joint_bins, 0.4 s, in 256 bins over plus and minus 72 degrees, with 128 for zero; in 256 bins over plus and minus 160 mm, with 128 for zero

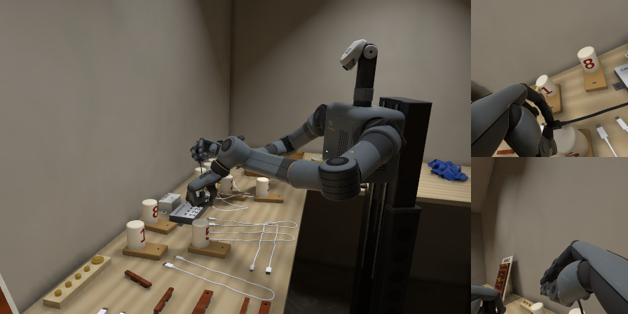R joints 16 54 -32 109 -2 3 104, 613 -101 257, 32 87 -37, 83 -6 56, 0, tips 18 41 123, 24 50 125, 6 58 125, -14 43 56. L joints 61 56 -66 110 43 -72 72, 627 111 148, -2 -1 -100, -100 0 2, 0, tips 16 -35 107, 25 -54 109, 6 -44 64, -13 -42 57. Torso joints 695. Base. Camera 688 1175 607, -15 -95 -26, -99 15 3

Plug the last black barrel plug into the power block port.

129 128 127 126 128 128 128 0 128 128 128 128 128 128 128 128 128 128 128 128 128 127 128 126 128 129 127 0 128 128 128 128 128 128 128 128 128 128 128 128 128 134 128 129
